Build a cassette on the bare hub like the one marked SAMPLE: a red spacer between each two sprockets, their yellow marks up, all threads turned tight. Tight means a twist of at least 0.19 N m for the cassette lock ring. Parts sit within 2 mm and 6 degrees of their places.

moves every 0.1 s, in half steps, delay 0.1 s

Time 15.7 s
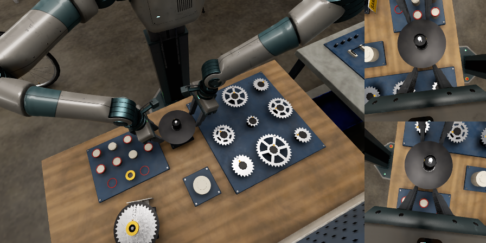C565 R463681320522597510541500409050e369587324 L501681337478597489457500590050e584567361

R492496497 L512486510
R494492498500502500504 L518474509500500500527
R494484498499518502500 L534458503501502498500
R495478497498540503500e490488505 L556454493502502497500
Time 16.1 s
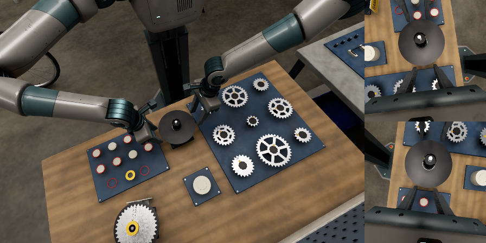C565 R462680320523597510540500409054e367587325 L503678338477597489458500591071e587566363

R492474495498568506500e490484505 L586470477502504494500
R489474491497590508500 L608496465503506492500
R481482488499604509500 L622516454504508491500
R478492483501612510500 L625524449505508489500e544516528
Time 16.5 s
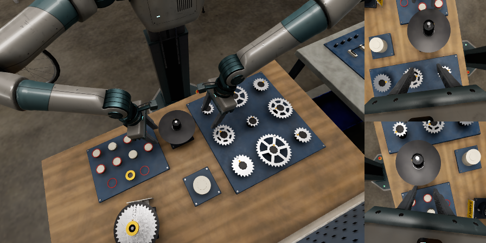C565 R460676318520598498490500401054e365585326 L521675332481598492461500592077e598562370

R475506484504616509500e512512493 L625526449505508489500e539522525
R477518488505618508500e523516486 L622524450503508488500e545546526
R478524490505618508500e527520484 L624522451503508488500e547552527
R480528494507618507500e531528484 L626524452503508488500
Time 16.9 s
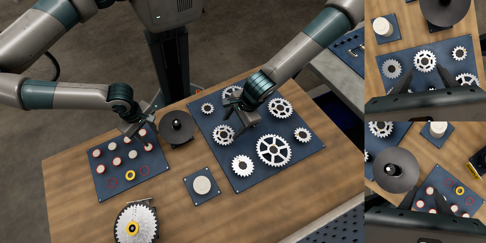C565 R455678315510599489427500432054e367588325 L543679323487599495466500594077e606568375

R482526495508616505500e527528487 L627524451503508488500
R483528496509616504500e524530489 L623524448503508488500
R483528496509616501500e516530494 L621522449503508488500
R483528496509618501500e512528496 L619522451503508488500
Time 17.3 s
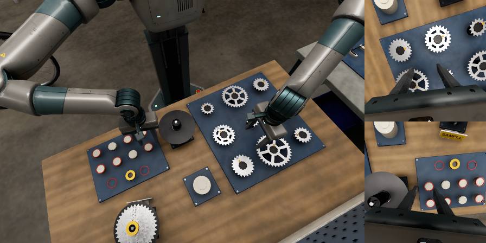C565 R453683314501600491401500489054e370591323 L563683315493600498470499596077e609572377

R485526498508618498500e504526500 L604518460500506488500
R487526499507614497500e497528505 L583514467499506490500
R488522500506600494500e492526509 L553508480500504493500
R490518501505582496500e493520507 L528504489
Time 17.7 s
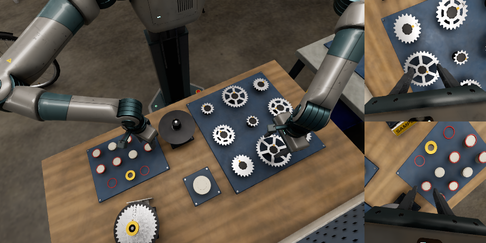C565 R450688313498600497418500557054e370596323 L581687307498600500474500597077e609577377

R493510500502558497500 L511502498
R497506501501536498500
R500500500501518498500 L502498501
hold
